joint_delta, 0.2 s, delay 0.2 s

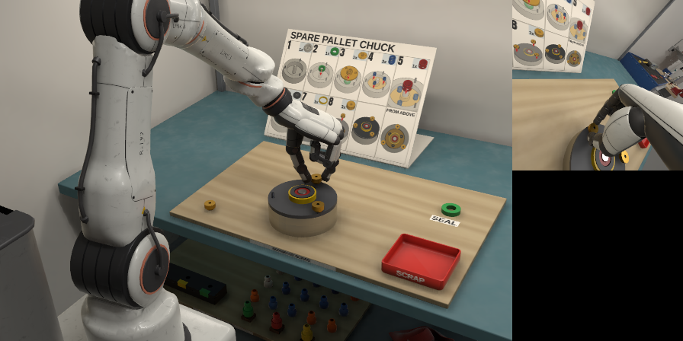R joints -7 11 115 -62 53 78, 614 -36 91, -1 -1 -100, 61 -79 0, 8, tips 22 46 176, 22 87 178, 9 63 90, -14 60 80, -31 60 72. Torso joints 481. Base. Camera -450 -595 776, 72 49 -49, 53 -85 -6

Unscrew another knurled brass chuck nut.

R521474533522409446492t500507498i501493498m500500500r500500500l501500500 B500500500
